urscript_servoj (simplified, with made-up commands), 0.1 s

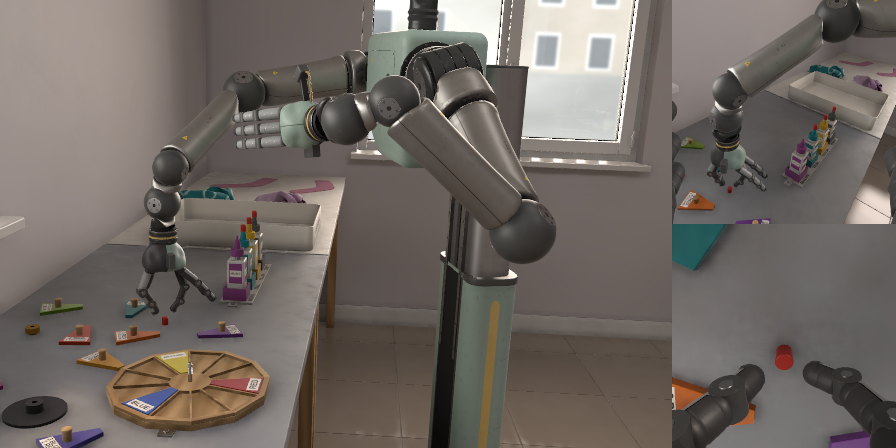R joints 84 -3 -128 55 -54 15 -46, 596 -28 43, 0 0 -100, -93 -36 0, 24, tips 0 -22 145, 23 102 129, 0 20 147, -23 102 129. L joints -16 47 47 136 -69 38 158, 378 226 462, 33 -93 -16, -94 -34 4, 126, tips 0 76 145, 23 -74 147, 0 -74 147, -23 -74 147. Torso joints 845. Base. Camera 519 1470 585, -19 -95 -23, -98 19 4
right: servoj([1.4632, -0.0441, -2.2416, 0.9648, -0.9430, 0.2644, -0.8064])
right: rq_move(206)
right: set_thumb([0.000, -0.022, 0.145])
right: set_index([0.023, 0.102, 0.129])
right: set_middle([0.000, 0.020, 0.147])
right: set_ring([-0.023, 0.102, 0.129])
left: servoj([-0.2753, 0.8143, 0.8181, 2.3809, -1.2045, 0.6683, 2.7514])
left: rq_move(0)
left: set_thumb([0.000, 0.076, 0.145])
left: set_index([0.023, -0.074, 0.147])
left: set_middle([0.000, -0.074, 0.147])
left: set_ring([-0.023, -0.074, 0.147])
set_torso([0.845])
set_base([0.000, 0.000, 0.0000])

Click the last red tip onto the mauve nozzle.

right: servoj([1.4013, -0.0503, -2.1969, 0.8929, -0.9678, 0.2278, -0.8684])
right: rq_move(205)
right: set_ring([-0.023, 0.103, 0.129])
left: servoj([-0.2750, 0.8142, 0.8190, 2.3818, -1.2045, 0.6687, 2.7524])
set_base([0.000, 0.000, -0.0003])
